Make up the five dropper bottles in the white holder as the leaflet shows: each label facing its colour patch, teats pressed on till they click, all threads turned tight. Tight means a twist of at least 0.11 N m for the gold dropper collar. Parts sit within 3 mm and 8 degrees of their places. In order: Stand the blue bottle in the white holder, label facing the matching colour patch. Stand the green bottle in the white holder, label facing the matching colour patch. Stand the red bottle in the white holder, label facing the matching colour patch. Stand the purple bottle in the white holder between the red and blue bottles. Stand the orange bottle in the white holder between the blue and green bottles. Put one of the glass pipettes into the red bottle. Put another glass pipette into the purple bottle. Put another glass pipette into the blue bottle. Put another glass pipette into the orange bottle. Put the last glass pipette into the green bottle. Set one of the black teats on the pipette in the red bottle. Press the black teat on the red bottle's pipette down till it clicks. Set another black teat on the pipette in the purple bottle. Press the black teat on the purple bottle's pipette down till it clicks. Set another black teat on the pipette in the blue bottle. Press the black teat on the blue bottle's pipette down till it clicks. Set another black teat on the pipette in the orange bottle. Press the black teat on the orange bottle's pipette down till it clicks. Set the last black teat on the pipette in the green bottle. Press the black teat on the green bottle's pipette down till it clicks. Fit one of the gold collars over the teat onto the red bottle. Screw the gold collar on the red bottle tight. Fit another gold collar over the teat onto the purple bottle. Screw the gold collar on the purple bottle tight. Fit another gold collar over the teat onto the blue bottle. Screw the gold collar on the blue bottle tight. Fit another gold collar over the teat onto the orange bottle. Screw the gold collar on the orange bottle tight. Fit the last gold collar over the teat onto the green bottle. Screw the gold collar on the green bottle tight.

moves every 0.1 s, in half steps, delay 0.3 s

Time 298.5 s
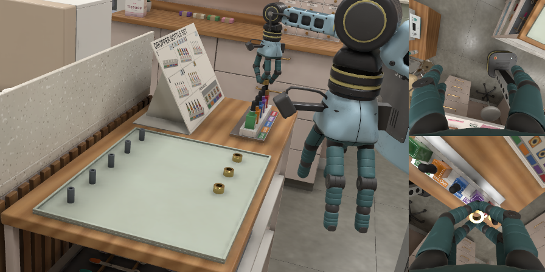C522 R563613669500600500454500589000t519497630i519509630m481503629r481491630e627560626 L550573395500600500493500600112t519566631i519434631m481434631r481566631e615551374

R502546499500452500500e497508500
R502532499500466500500e499508498
R503518500500480500500
hold
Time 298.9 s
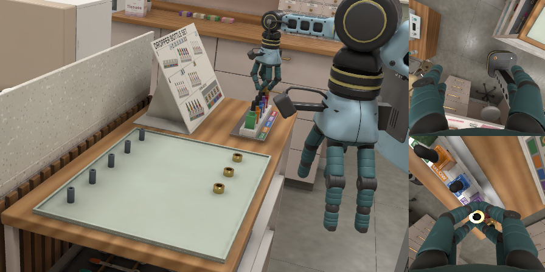C522 R563621669500600500433500574000t519497630i519509630m481503629r481491630e626560626 L550573395500600500493500600112t519566631i519434631m481434631r481566631e615551374

Rt500499500m500499499
Rt500497500m500499498
Rm500498497
Rm500497496
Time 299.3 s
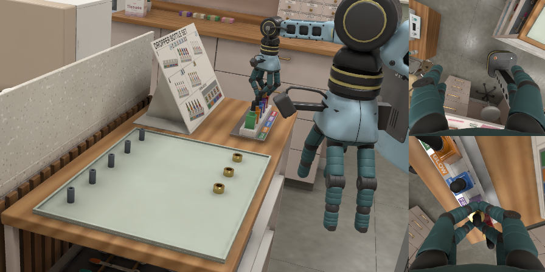C522 R563624669500600500425500566000t519497629i519509630m481503629r481491630e626561627 L550573395500600500493500600112t519566631i519434631m481434631r481566631e615551374

R502500499500530500500t499501499m500498499
R502500499501574502500t499503499m500497500
R503500500501614502500t499505498m500496500e500500500
R503500500501636502500t499507498m500493500
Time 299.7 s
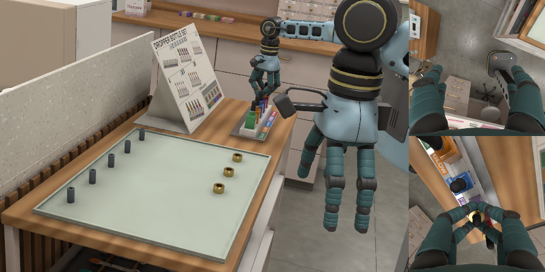C522 R563624669500600500425500566000t519494630i519508630m481505627r481492630e626561627 L550573395500600500493500600112t519566631i519434631m481434631r481566631e615551374

R503500500500644500500t499508498m500491499
R502500499500648500500t499509498m500489498e502500499
R502500499500650500500t500509497m500489496
R503500500500650500500t500508496m500489494e503504497
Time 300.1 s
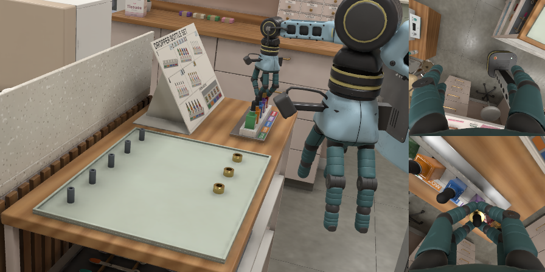C522 R563624669500600500466500594000t518495629i519507630m481505629r481492630e626560626 L550573395500600500493500600112t519566631i519434631m481434631r481566631e615551374

R503502500500650500500
R503502500500650500500t500498499m500501498
R502500499500650500500e503500497
R502500499502650499500
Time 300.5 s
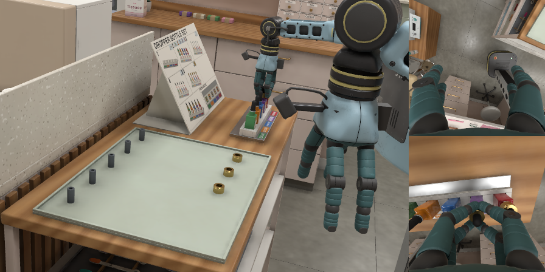C522 R563624669500600500555500583000t519498630i519510630m481502629r481490631e626560627 L550573395500600500493500600112t519566631i519434631m481434631r481566631e615551374

R502500499502650499500t499501499m500498498e503504497
R502500499500650500500t498503498m500495497
R502500499501650502500t498505498m500493496
R503498500500650500500t499507498m500491495e502502499
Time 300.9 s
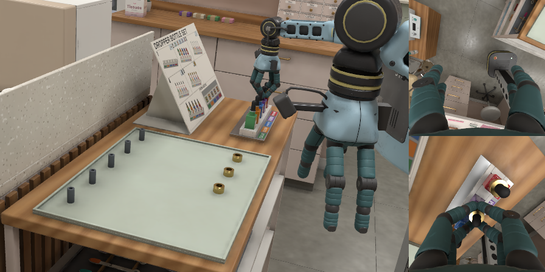C522 R563624669500600500599500515000t519494630i519507630m481505629r481492630e626560627 L550573395500600500493500600112t519566631i519434631m481434631r481566631e615551374

R502498499500650500500t499509498m500490495r500507497
R502498499500650500500t500510497m500489495r500509496
R502498499500650500500e500502500 Le502500499
R502500499500648500500
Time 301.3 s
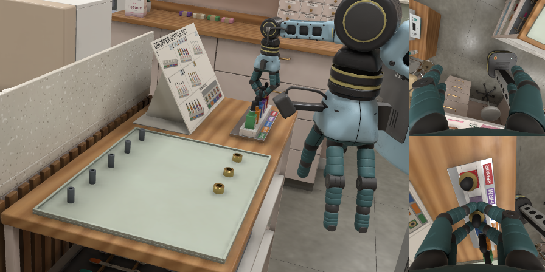C522 R563624669500600500577500437000t518495630i519508630m481504628r481493630e626560626 L550573395500600500493500600112t519566631i519434631m481434631r481566631e615551374

R502500499500648500500
R502500499500650500500t500497499m500499500r500505498e497502500
R502498499500650500500t500496499
R502498499500650500500t500496498
